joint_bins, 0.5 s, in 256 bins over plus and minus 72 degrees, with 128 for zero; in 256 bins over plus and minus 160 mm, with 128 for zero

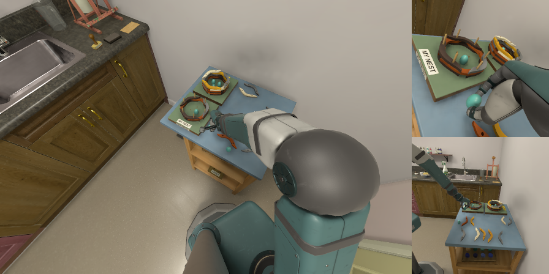R joints -76 33 112 -3 16, 177 561 87, -15 8 -99, 45 89 0, 10, tips 15 29 124, 16 64 126, 7 44 69. Torso joints 608. Base. Head 62 63. Camera -30 229 740, 21 40 -89, 88 -47 0

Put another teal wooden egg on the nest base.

122 147 84 154 128 0 128 128 128 128 128 128 128 128 128 128 128 128 128 128 128
